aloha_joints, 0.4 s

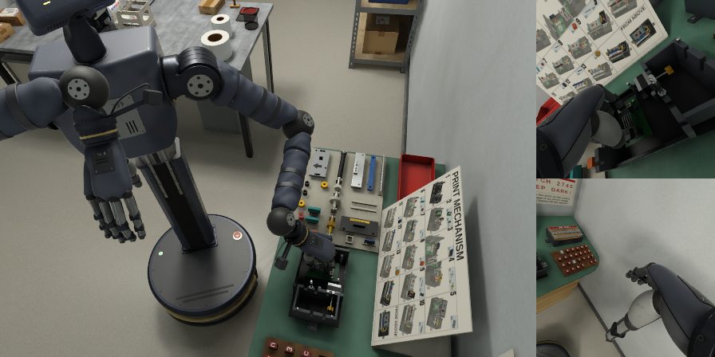R joints 120 8 -84 103 85 -96 95, 434 73 476, 0 0 -100, 100 0 0, 96, tips 15 -12 123, 21 106 124, 4 106 125, -13 107 122, -28 104 102. L joints 3 49 -23 105 8 -87 93, 441 439 30, 0 2 -100, -43 -90 -2, 13, tips 16 -28 124, 17 -66 125, 7 -45 63, -10 -43 56, -22 -42 51. Torso joints 831. Base. Camera 861 269 1020, -61 7 -79, 22 97 -8
[0.051, 0.860, -0.406, 1.826, 0.135, -1.525, 1.630, 0.13, 0.016, -0.028, 0.124, 0.017, -0.066, 0.125, 0.007, -0.045, 0.063, -0.010, -0.043, 0.056, -0.022, -0.042, 0.051, 2.102, 0.139, -1.472, 1.803, 1.480, -1.677, 1.654, 1.00, 0.015, -0.012, 0.123, 0.021, 0.106, 0.124, 0.004, 0.106, 0.125, -0.013, 0.107, 0.122, -0.028, 0.104, 0.102, 0.831, 0.000, 0.000, 0.000]

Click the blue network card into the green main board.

[0.057, 0.893, -0.369, 1.898, 0.176, -1.592, 1.610, 0.18, 0.015, -0.024, 0.124, 0.016, -0.069, 0.125, 0.007, -0.044, 0.069, -0.010, -0.041, 0.062, -0.021, -0.040, 0.056, 2.102, 0.139, -1.472, 1.803, 1.480, -1.677, 1.653, 1.00, 0.015, -0.012, 0.123, 0.021, 0.106, 0.124, 0.004, 0.106, 0.125, -0.013, 0.107, 0.122, -0.028, 0.104, 0.102, 0.831, 0.000, 0.000, 0.000]
